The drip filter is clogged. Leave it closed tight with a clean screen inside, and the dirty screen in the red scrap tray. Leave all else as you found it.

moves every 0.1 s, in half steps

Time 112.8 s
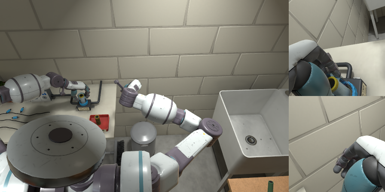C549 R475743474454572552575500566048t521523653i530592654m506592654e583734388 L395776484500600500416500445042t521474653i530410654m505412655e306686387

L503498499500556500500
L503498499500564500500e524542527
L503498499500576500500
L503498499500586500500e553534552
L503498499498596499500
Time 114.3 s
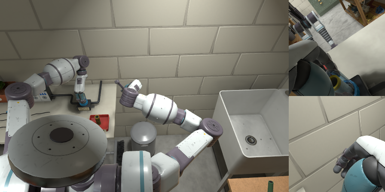C549 R476743475454572552575500566048t521523653i530592654m506592654e583734388 L396776484501600500496500600038t536472653i528409655m504417654e349698418

hold
L492498498499500502500t492480496i501515497m501505498
L492498498499488502500t499498500i500502500m500501500
L492498498499480502500t500501500i500499500m500499500
L492498498499478502500
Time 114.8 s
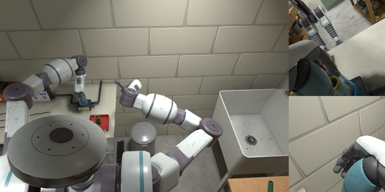C549 R475742474454572552575500566048t521523653i530592654m506592654e583734388 L396776484501600500484500599043t534475653i529408655m504415655e347699417

L494498499499482502500t502499500i500499500
L496496500t501500500m500500499
L497488498t501503500i500496500m500497500
L498474499t494507500i500493500m501489500e495480497
L498452499t489510500i501490500m502483499e494470499
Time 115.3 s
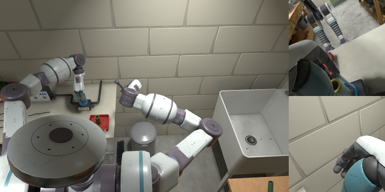C549 R475743475454572552575500566048t521523653i530592654m506592654e583734388 L395772484500600500479500598055t532480653i529402655m504407655e345698416

L500430500500498500500t489510500i501489500m502485500e491462495
L496416500500490500500t493508500i501490500m501491500e484460491
L490416497500470500500t496505500i500495500e469464483
L481436494500450500500i500499500e448474471
L474460493498434499500i500502500e434486463
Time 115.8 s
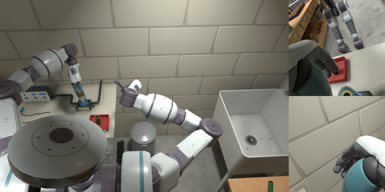C549 R475743474454572552575500566048t521523653i530592654m506592654e583734388 L393753483499600501454499589076t522490654i530392655m506394654e338689413

L470478492498424499500i500503500e422494452
L470484492498420499500e415498443
L472480493501420498500e412494435
R501500498 L474484490501420498500e414494432
L473480492501420498500e416488424
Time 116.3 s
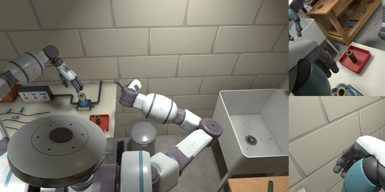C549 R475742474454572552575500566048t521523653i530592654m506592654e583734388 L385748481499600500407499537076t522490653i530394655m506394654e317686398

L471484491499420497500e422488422
L473484492500422496500e428486423
L473486492502422497500e434482422
L471488491500420496500e440484423
L470484492497422489500e445484422
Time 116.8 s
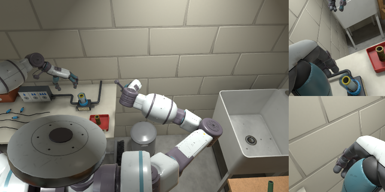C549 R475742474454572552575500566048t521523653i530592654m506592654e583734388 L378744479501600499406501466076t522490653i530394655m506394654e300682379

L469488490495424481500
L468492491494426474500
L465496492494426469500
L465496492492428468500e461502426
L469496490492432468500e466496429
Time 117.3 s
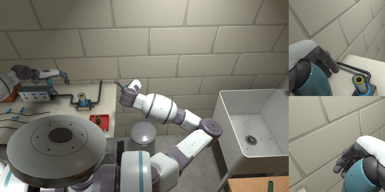C549 R475742474454572552575500566048t521523653i530592654m506592654e583734388 L371742477526597500449514415076t522490653i530394655m506394654e288681359

L475496491495438472500
L478496490496444475500
L478496490496446475500
L478500490493446476500
Re500498500 L480498491493446476500e485534462
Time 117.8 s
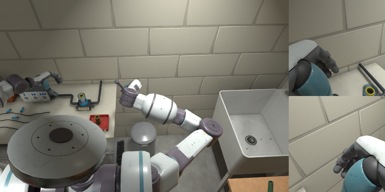C549 R475742474454572552575500566048t521523653i530592654m506592654e583734388 L366740475545588514502515401076t522490653i530394655m506394654e282682345

L480498491493444476500e485552464
L476498489494442474500e487544465
L478496490494444474500
L482496492495448476500
L488498493494458483500
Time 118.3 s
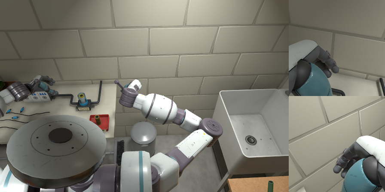C549 R475742474454572552575500566048t521523653i530592654m506592654e583734388 L360739473552578534551504414076t522490653i530394655m506394654e279691338

L491500495495470488500
L494500499498482492500
hold
hold
hold
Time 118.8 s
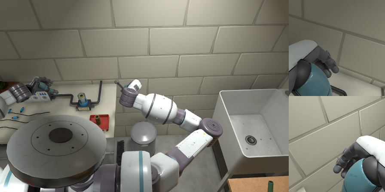C549 R475742474454572552575500566048t521523653i530592654m506592654e583734388 L359738473552576539560500420076t522490653i530394655m506394654e279692337

hold
hold
hold
hold
hold
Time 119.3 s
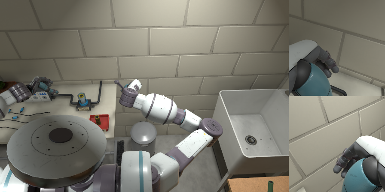C549 R475742474454572552575500566048t521523653i530592654m506592654e583734388 L359739473552576539560500420076t522490653i530394655m506394654e279692338

done
